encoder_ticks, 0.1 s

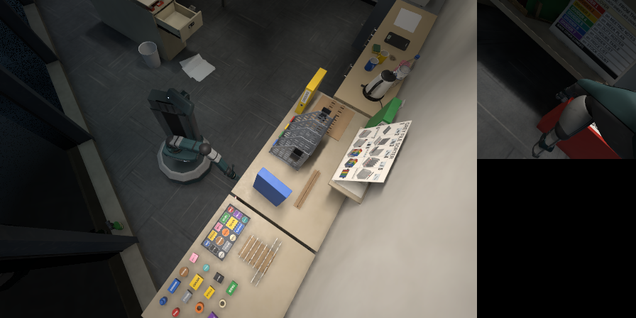R joints -80 61 94 -12 9, 151 605 233, -9 1 -100, 30 95 -1, 96, tips 15 -10 124, 21 102 125, 4 105 125. Torso joints 134. Base. Camera 732 667 2286, -36 -5 -93, -22 98 3
1143,2746,3119,1912,2147,96,15,-10,124,21,102,125,4,105,125,134,0,0,2048

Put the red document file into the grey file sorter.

1124,2811,3034,1928,2081,96,15,-11,124,21,104,125,4,104,125,135,0,0,2048
